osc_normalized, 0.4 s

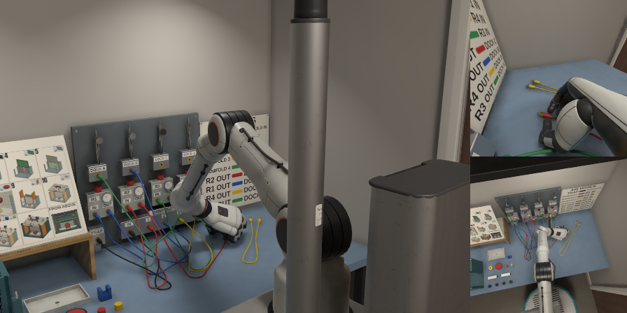R 754 -327 -1, 47 -33 -82, -59 -81 -1, 5, tips 25 48 155, 25 85 157, 9 62 105, -14 57 93, -30 55 85. Base. Camera -507 652 689, 75 -61 -25, -63 -77 -1

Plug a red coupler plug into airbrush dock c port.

[0.000, 0.000, 0.000, 0.000, 0.000, 0.000, 1.00, 0.001, 0.016, 0.000, 0.005, -0.034, 0.000, 0.000, 0.000, 0.000, 0.000, 0.000, 0.000, 0.000, 0.000, 0.000, 0.000, 0.000, 0.000]
